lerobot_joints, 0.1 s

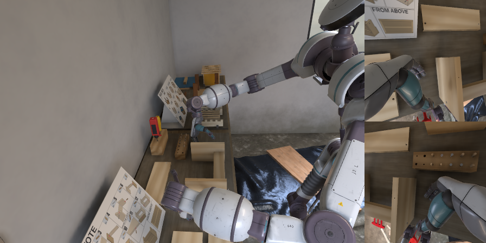R joints 56 45 -54 90 89 -85 60, 589 -159 901, -68 58 -46, 55 -1 -83, 81, tips 21 7 153, 30 108 154, 5 109 155. L joints 48 46 -37 83 84 -96 46, 597 284 900, -70 -55 -47, -56 1 83, 80, tips 21 -7 153, 30 -109 154, 6 -107 154. Torso joints 544. Base. Camera 531 980 1704, 15 -86 -49, -99 -12 -9
{"right_j1.pos": 55.9, "right_j2.pos": 45.3, "right_j3.pos": -53.8, "right_j4.pos": 90.5, "right_j5.pos": 89.0, "right_j6.pos": -84.6, "right_j7.pos": 60.2, "right_grip.pos": 68, "right_thumb_x.pos": 21.5, "right_thumb_y.pos": 7.3, "right_thumb_z.pos": 152.8, "right_index_x.pos": 30.0, "right_index_y.pos": 108.1, "right_index_z.pos": 154.3, "right_middle_x.pos": 5.5, "right_middle_y.pos": 108.6, "right_middle_z.pos": 155.1, "left_j1.pos": 48.1, "left_j2.pos": 46.1, "left_j3.pos": -36.9, "left_j4.pos": 83.3, "left_j5.pos": 84.3, "left_j6.pos": -95.9, "left_j7.pos": 45.9, "left_grip.pos": 67, "left_thumb_x.pos": 21.0, "left_thumb_y.pos": -7.3, "left_thumb_z.pos": 153.0, "left_index_x.pos": 29.8, "left_index_y.pos": -108.8, "left_index_z.pos": 154.1, "left_middle_x.pos": 5.9, "left_middle_y.pos": -106.8, "left_middle_z.pos": 154.1, "t1.pos": 544.2, "forward.pos": 0.0, "left.pos": 0.0, "turn_left.pos": 0.0}

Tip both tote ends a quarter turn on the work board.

{"right_j1.pos": 56.1, "right_j2.pos": 45.2, "right_j3.pos": -53.7, "right_j4.pos": 90.4, "right_j5.pos": 89.2, "right_j6.pos": -84.8, "right_j7.pos": 60.3, "right_grip.pos": 69, "right_thumb_x.pos": 21.0, "right_thumb_y.pos": 7.1, "right_thumb_z.pos": 152.8, "right_index_x.pos": 29.9, "right_index_y.pos": 108.2, "right_index_z.pos": 154.3, "right_middle_x.pos": 5.5, "right_middle_y.pos": 111.6, "right_middle_z.pos": 154.1, "left_j1.pos": 48.2, "left_j2.pos": 46.1, "left_j3.pos": -36.9, "left_j4.pos": 83.6, "left_j5.pos": 84.2, "left_j6.pos": -96.1, "left_j7.pos": 46.1, "left_grip.pos": 68, "left_thumb_x.pos": 21.0, "left_thumb_y.pos": -7.2, "left_thumb_z.pos": 153.0, "left_index_x.pos": 29.8, "left_index_y.pos": -108.7, "left_index_z.pos": 154.1, "left_middle_x.pos": 5.3, "left_middle_y.pos": -108.9, "left_middle_z.pos": 154.2, "t1.pos": 543.8, "forward.pos": -0.1, "left.pos": 0.0, "turn_left.pos": 0.0}
